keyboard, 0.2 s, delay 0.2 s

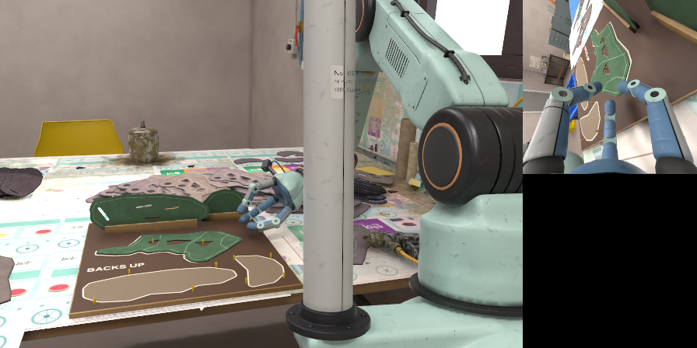R -23 341 916, -80 45 -39, 40 89 21, 27, tips 0 -22 147, 19 11 147, -18 11 147. Base. Camera 394, 1 26 97, 100 -2 0

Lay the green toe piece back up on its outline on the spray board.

> x1
